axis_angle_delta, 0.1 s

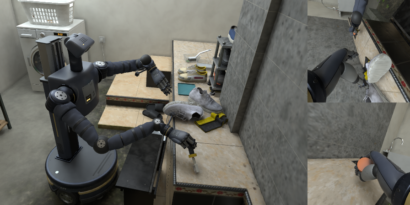R 805 -140 751, 75 2 -67, 58 -51 63, 0, tips 15 42 122, 23 53 124, 6 49 120, -10 43 56, -22 42 50. L 553 199 870, 62 29 -73, -42 91 1, 96, tips 15 12 123, 21 -106 124, 4 -107 125, -12 -107 122, -27 -101 104. Base. Camera 827 -1069 1564, -22 82 -53, 95 30 6

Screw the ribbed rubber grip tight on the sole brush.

right position: -0.4 0.0 -0.3; rotation: -0.47 0.63 0.62 11.4; gripper: 0.0; thumb: 0.0 0.8 -0.2; index: -0.1 -0.4 -0.1; middle: -0.1 -0.6 -0.4; ring: 0.0 -0.1 0.0; little: 0.1 -0.1 0.1
left position: 0.0 0.0 0.0; thumb: 0.0 0.0 0.0; index: 0.0 -0.1 0.0; middle: 0.0 0.0 0.0; ring: 0.0 0.0 0.0; little: 0.0 -0.3 -0.2
base: 0.0 0.0 0.0
